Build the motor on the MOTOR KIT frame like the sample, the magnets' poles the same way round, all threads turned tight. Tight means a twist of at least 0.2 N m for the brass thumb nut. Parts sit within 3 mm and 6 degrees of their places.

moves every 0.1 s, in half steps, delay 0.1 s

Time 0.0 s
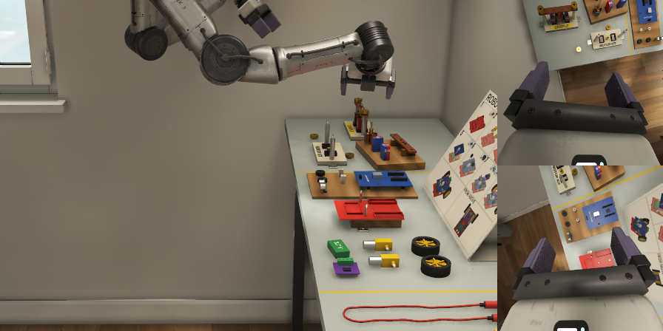C521 R567613682504574567599505488094e485586638 L513603822565574481470502405094e420605792

hold
B500500497
B500501489
B500503477
B500504464
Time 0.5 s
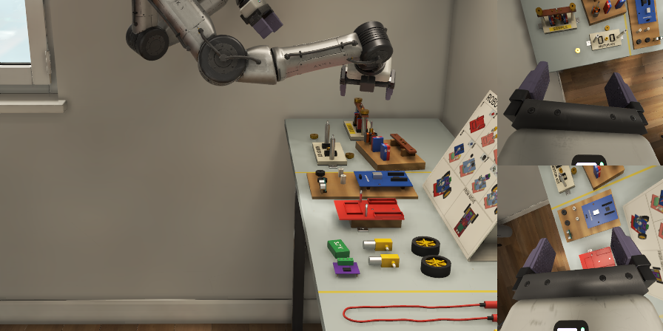C521 R567613679506574567599505486094e484586637 L515603821564574479468502405094e421605792

B500505454
B500506445
B499507436
B499507429
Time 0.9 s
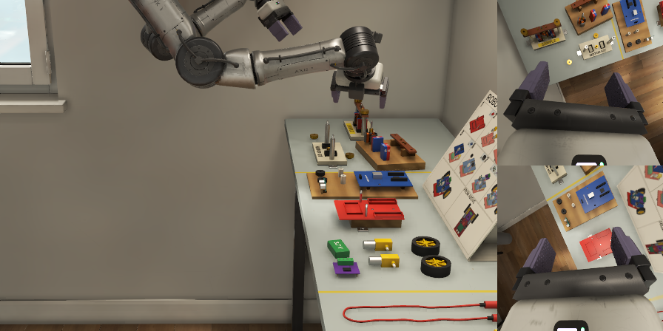C521 R560613660515574565596505472094e474586631 L529603808561574470454502411094e431605793

B499508424
B498508421
B497508420
B497508421
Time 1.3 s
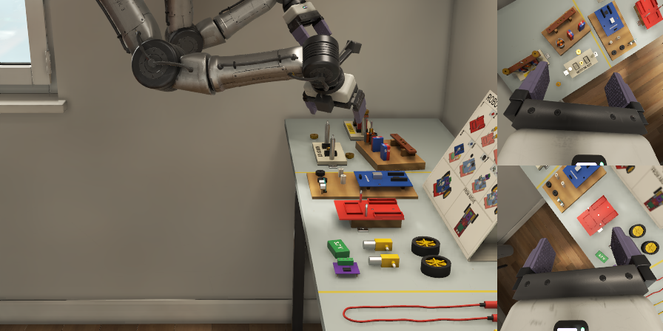C521 R544613633529574560587505451094e454586624 L547603784552574458436502424094e448605792

B496508423
B496507427
B497507432
B497506440
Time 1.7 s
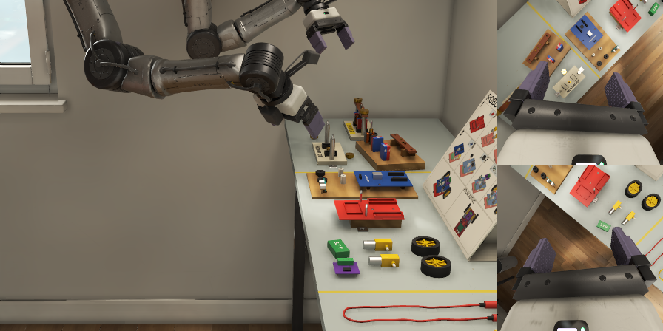C521 R521613611542574552574505433094e431586622 L558604757541574447420502440094e463605786

B496504449
B497503459
B498502470
B499501481
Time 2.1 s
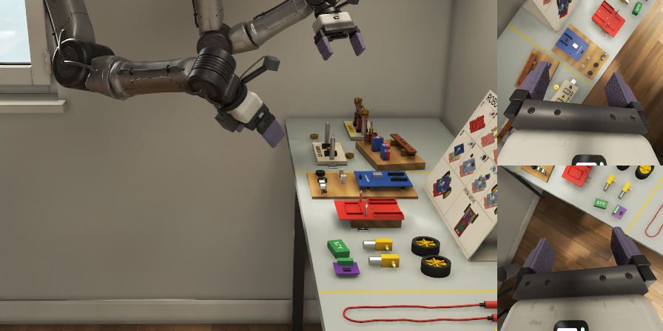C521 R504613599549574546564505423094e415586624 L561604738534574442412502452094e473605781

hold
hold
hold
hold
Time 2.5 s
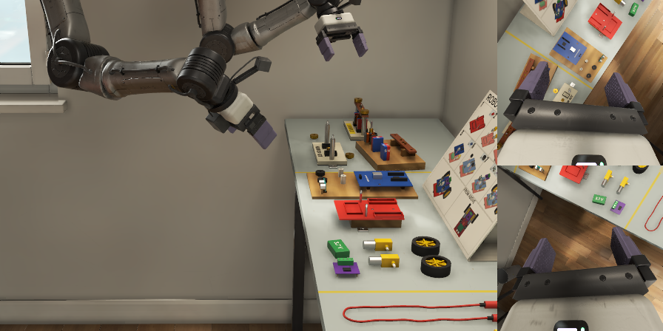C521 R501613597550574544562505422094e412586624 L561603735532574441411502454094e474605779

hold
hold
L500500498
L502498491500506498500
L504496479501512496500
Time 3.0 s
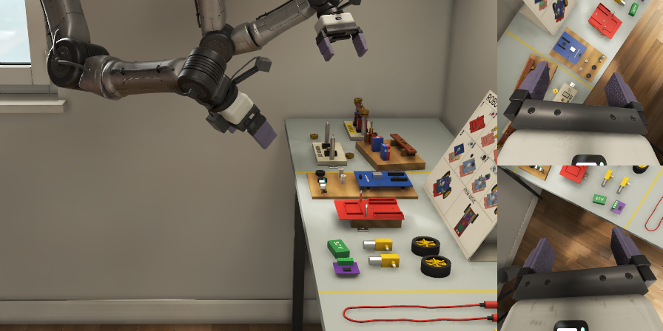C521 R501613597550574545562505422094e412586624 L561603735532574441411502454094e474605779

L507492464502520491500
L508490451504528489500
L509488439505538485500
L509486429505546483500e552492485
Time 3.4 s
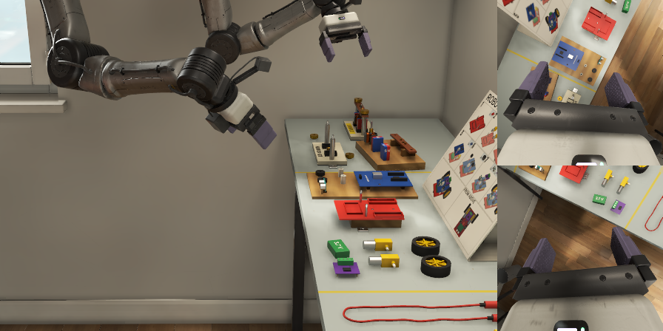C521 R501613597550574544562505422094e412586624 L563602727527573437405509470094e479604779

L507484419506552478500
L504482413507558474500
L502482414508562472500
L501484416510568469500
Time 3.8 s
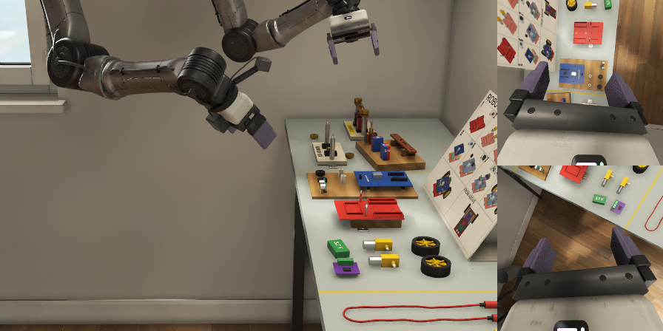C521 R501613597550574544562505422094e412586624 L564599709513573433404526510094e492601776

L499488418513572467500
L499490427515574466500e585458488
L499494437515576466500e588452492
L502500451517578466500e586446492
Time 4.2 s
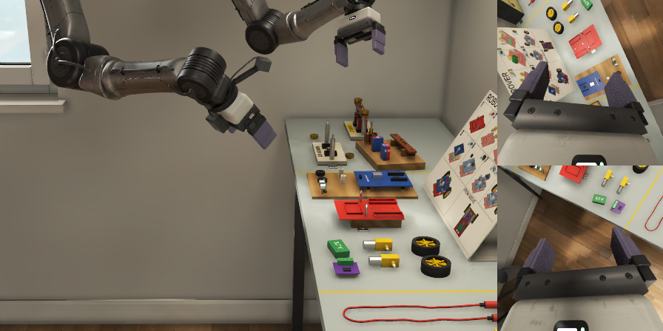C521 R501613597550574544562505422094e412586624 L564596694499578438426541553094e509595772

L505506466519580465500e582440493
L510510481524580466500e579434496
L516512499526580470500e574432494
L517510511529580471500e566432494
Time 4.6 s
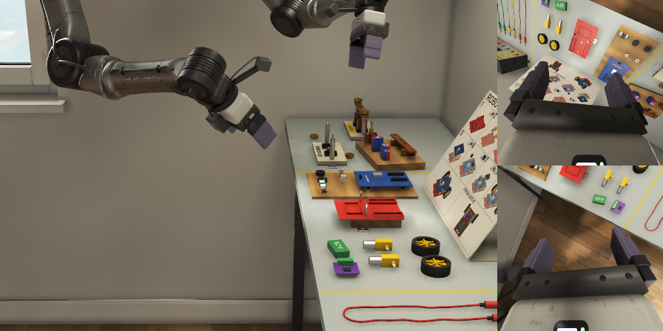C521 R501613597550574544562505422094e412586624 L566598686487590458487540591094e527582771

L520506524531580475500e560432495
L524504538534578478500e554432497
L531500551536576484500e549432500
L538498562537570490500e544430503
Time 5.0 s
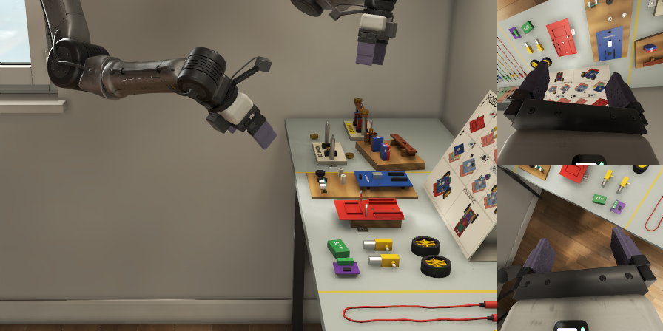C521 R501613597550574544562505422094e412586624 L570599691487598485539519590094e540568770

L544494570538564496500e538432506
L545490578539558500500e533436509
L546486582536552505500e527440513
L544480583534546507500e522442518
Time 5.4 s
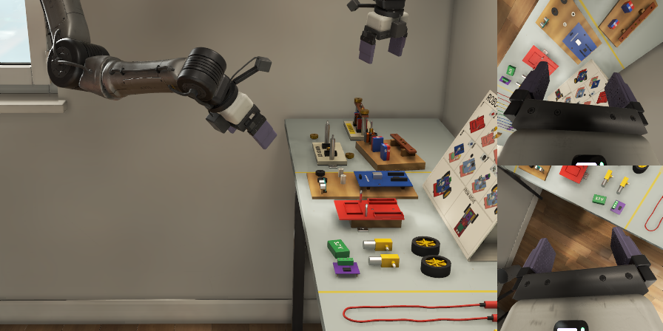C521 R501613597550574544562505422094e412586624 L579598708492597522581494559094e548553772

L542478583533540509500e518446519
L540478582529532512500e515454515
L535476576528526515500e512458516
L529476569524522515500e509464514
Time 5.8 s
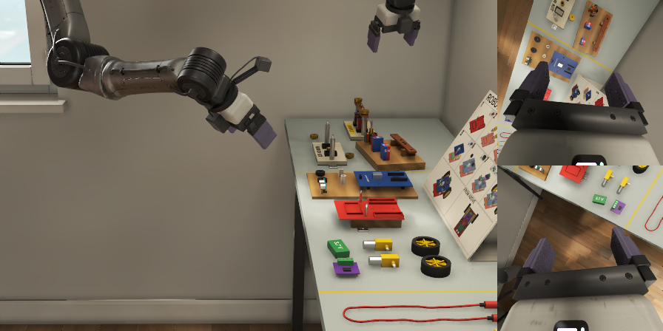C521 R501613597550574545562505422094e412586624 L587594724493590542593490535094e552542776

L523478562519518514500e507466515
L519482553517514513500e504474511
L515484544512510510500e502482512
L511488532510508508500e502488508
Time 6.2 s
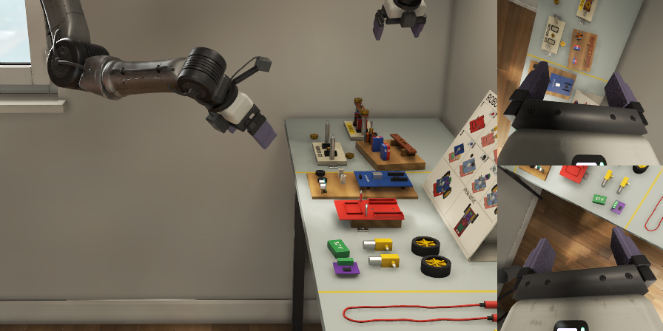C521 R501613597550574545562505422094e412586624 L593589739490581557598497520094e554535779

L507492521e501490506
L504496509503502503500
hold
hold
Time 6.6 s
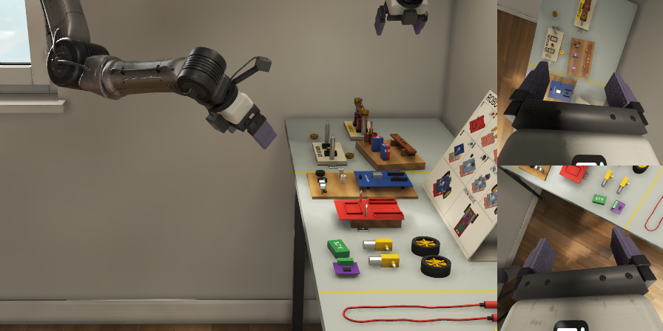C521 R501613597550574544562505422094e412586624 L594587743489579561599501517094e554533780

hold
hold
R500504500e500506500 L500504500e500504502
R500514500e500516500 L500514500e500514502
R500526500e500526500 L498526500e500526502
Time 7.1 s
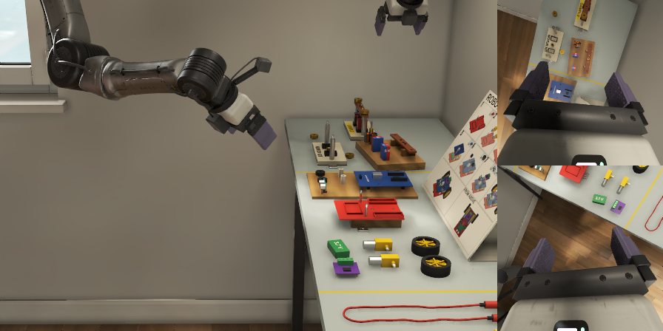C521 R501614597550574544562505422094e412586624 L594588743489579560599500517094e554533780

R500534500e500536500 L498534500e500536500
R500542500e500542500 L500544500e500542500
R500552500e500546502 L500552500e500548498
R500554500e500546502 L500554500e500548498
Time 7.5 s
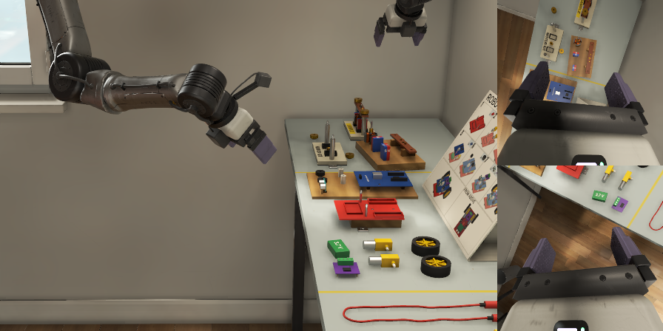C521 R501621597550574544562505422094e412593624 L594595743489579561599500517094e554540780

R500552500e500544502 L500550500e500546500
R500542500e500542500 L500542500e500542500
R500540500e500542500 L500540500e500542500
R500542500e500542500 L500542500e500542500
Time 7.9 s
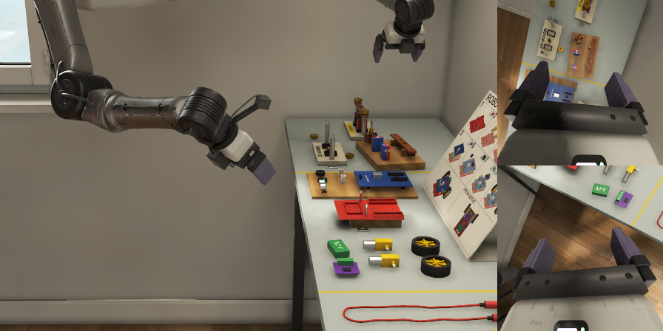C521 R501633597550574545562505422094e412603624 L594607743489579561599500517094e554550780

R500542500e500542500 L500542500e500542500
R500542500e500542500 L500542500e500542500
R500542500e500542500 L500542500e500542500
R500540500e500542500 L500542500e500542500
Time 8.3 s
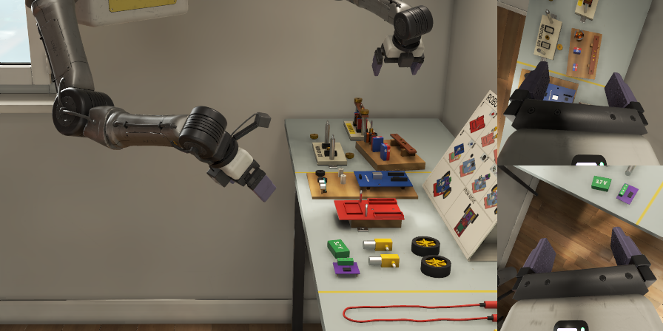C521 R501642597550574545562505422094e412612624 L594616743489579561599500517094e554559780

R500542500e500542500 L500542500e500542500
R500542500e500542500 L500542500e500542500
R500542500e500542500 L500540500e500542500
R500540500e500542498 L500540500e500542502
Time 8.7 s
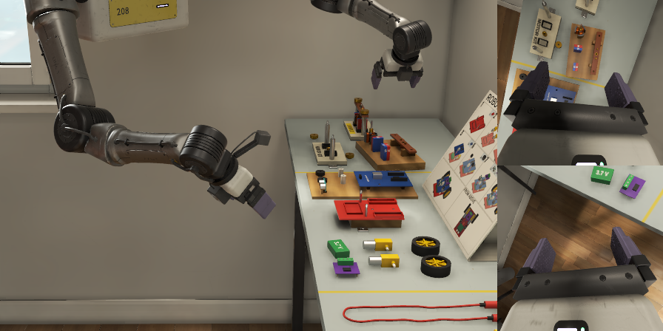C521 R501651597550574545562505422094e412621624 L594625743489579561599500517094e554568780

R500542500e500544500 L500542500e500542500
R500544500e500544500 L500544500e500544500
R500544500e500544500 L500544500e500544500
R500540500e500544498 L500540500e500542502
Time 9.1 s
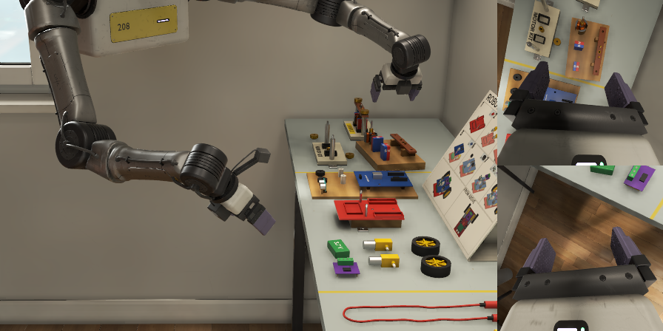C521 R501660597550574545562505422094e412630624 L594634743489579560599500517094e554577780

R500534500e500544498 L500534500e500540502
R500524500e500534498 L500524500e501532504
R500512500e500518498 L500512500
L502504500
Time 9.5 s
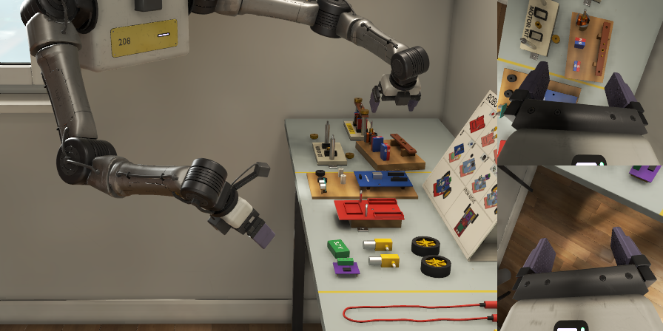C521 R501666597550574545562505422094e412639624 L594640743489579561599500517094e554585780

hold
L500502500
hold
hold
L500508502500500500460
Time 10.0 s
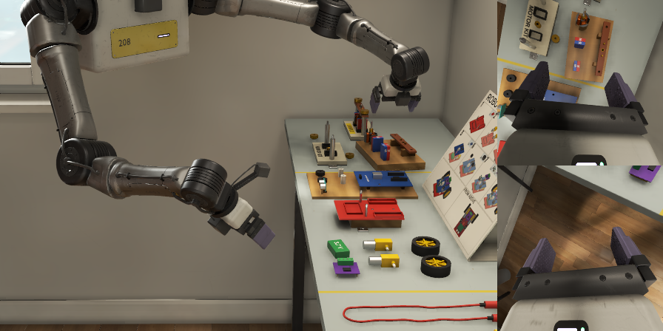C521 R501666597550574544562505422094e412639624 L594640743489579561599500517094e554586780

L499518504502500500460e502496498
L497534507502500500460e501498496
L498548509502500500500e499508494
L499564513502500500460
